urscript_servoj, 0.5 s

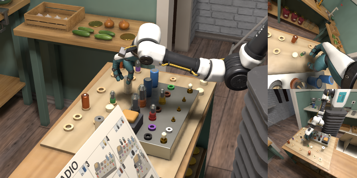R joints 15 14 95 -12 -84 44, 492 -382 131, 0 1 -100, 69 -72 0, 27, tips 15 26 124, 24 68 126, 6 68 125, -10 40 66, -22 39 60. Torso joints 458. Base. Camera 483 873 882, -2 -85 -53, -100 2 0
servoj([0.2580, 0.2372, 1.6621, -0.2156, -1.4589, 0.7751])
rq_move(183)
set_thumb([0.015, 0.026, 0.124])
set_index([0.024, 0.068, 0.126])
set_middle([0.006, 0.068, 0.125])
set_ring([-0.010, 0.040, 0.066])
set_little([-0.022, 0.039, 0.060])
set_torso([0.458])
set_base([0.000, 0.000, 0.0000])

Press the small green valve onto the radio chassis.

servoj([0.4186, 0.1926, 1.3226, -0.3390, -1.3557, 0.9362])
set_thumb([0.015, 0.025, 0.123])
set_index([0.024, 0.068, 0.125])
set_middle([0.006, 0.067, 0.125])
set_little([-0.021, 0.039, 0.060])
set_base([0.000, 0.000, -0.0001])
